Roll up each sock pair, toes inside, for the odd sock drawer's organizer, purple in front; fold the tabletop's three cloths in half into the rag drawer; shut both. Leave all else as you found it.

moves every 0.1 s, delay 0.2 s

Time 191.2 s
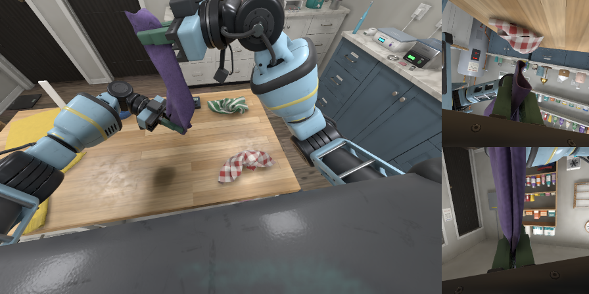C555 R463528334404518521482517403004e561580309 L471598336588534468534500594005e400573280 E490555

hold
hold
L500500500500500500490
hold
hold
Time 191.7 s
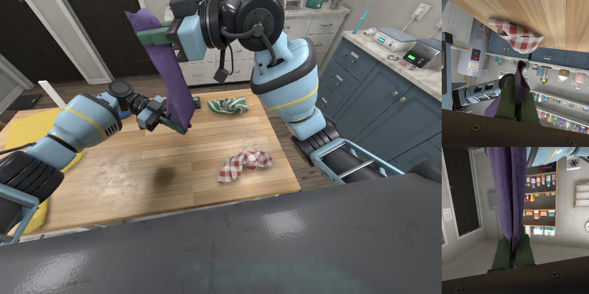C555 R463528334404518521482517403004e561580309 L471598336588534468534500594005e400573280 E490555

hold
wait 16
R500500500504499500500
R500500500509498499500 L499500499499500500500
R500500500513498498500 L498499498499499500500
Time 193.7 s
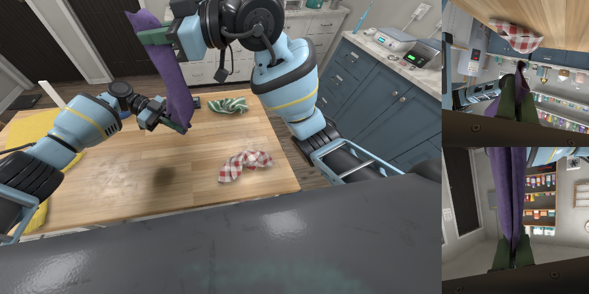C555 R463528334404517520483519403004e561580309 L471598336588534468534500594004e400573280 E490555

R499500500515498497500 L498499498499499501500
R499500500516498497500 L497499497498499501500
R500500500517498497500 L497499497
R500501500517497497500 L498499497498499500500
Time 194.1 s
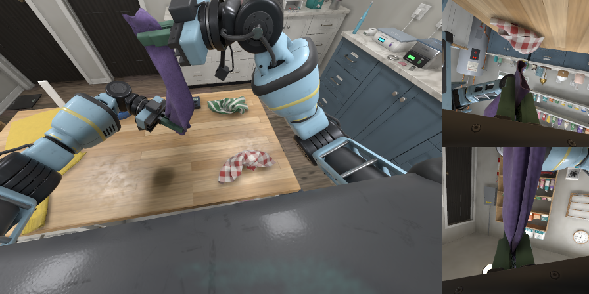C555 R463529334404517521487540409004e563579310 L470597335588535468533502594004e399573279 E490555

R500501500516497497500 L498499496498499501500
R500501501516497497500 L497500496498499501500
R500501500516498497500 L497500496498499501500
R500503500516498497500 L497500495498499501500
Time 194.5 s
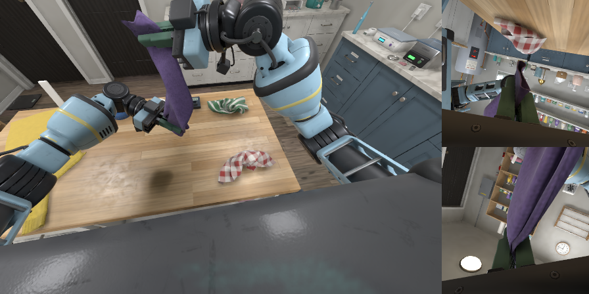C555 R463529334403516521493562422004e566578310 L469597333588535469532505595004e396573277 E490555

R499502500516498497500 L497500495498500501500
R499502500516497497500 L497500495497499501500
R500502500516497497500 L497500495497499501500
R500502500516498497500 L497500495497499501500
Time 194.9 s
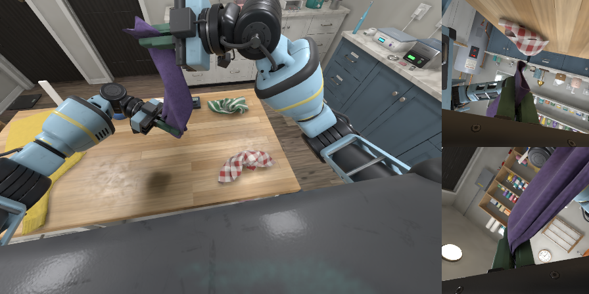C555 R462530334403515521498579439004e568577311 L468597331588535468530509595004e394573276 E490555

R500502500516498497500 L497500495497499501500
R500502500516498497500e508496501 L497500494497499501500
R500503500516498497500 L496500493497499501500
R500503500517498497500 L496500493497500501500
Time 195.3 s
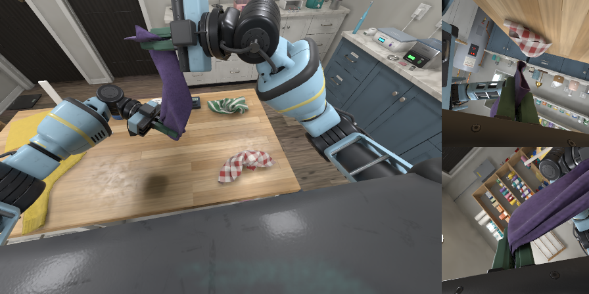C555 R462531335403514522503590457004e570576311 L466597329588535468529513595004e393573274 E490555

R499503500517498497500 L496500493497500502500
R499502500516498497500 L496500493497499502500
R500503500516498497500 L496500493497499501500
R500504500516498497500 L496500493496499501500
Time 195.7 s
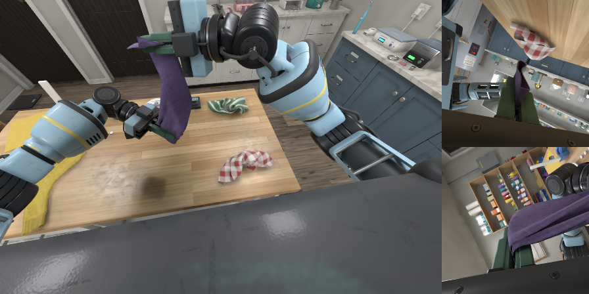C555 R462532335403513522509598483004e574574311 L464597326588536468528518594004e389573271 E490555

R500503500516498497500 L496499493496499502500e492495496
R500503500516498497500 L496499492496499502500
R500503500517498497500e508495501 L496499492496499502500
R499504500517498498500 L495500492496499502500
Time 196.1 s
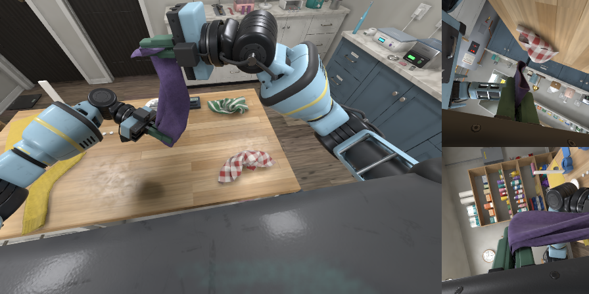C555 R462534334403511523513599508004e576573311 L463596322587536467526524594004e386572269 E490555

R499504500516499498500 L495499492496500502500
R500506500516499497500 L495500492495500502500
R500505500516499497500 L495499491495500501500
R500506500516498497500 L495500491495501501500
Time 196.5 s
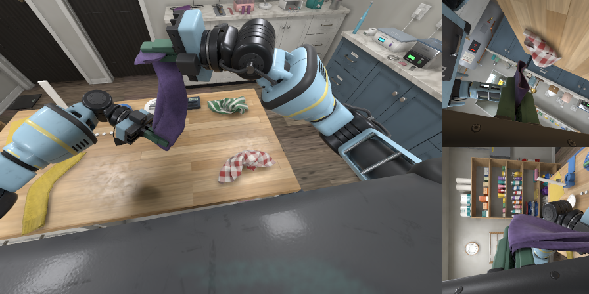C555 R462535334403509523517593532004e579573311 L461596319586536465524531592004e383571267 E490555

R499507500516498497500e508496500 L495500491494501502500
R500507500516499497500e507496500 L495500491494500502500
R500507500517499498500e506498499 L494499490494500502500
R500508500517499498500e506499499 L494499489493501502500
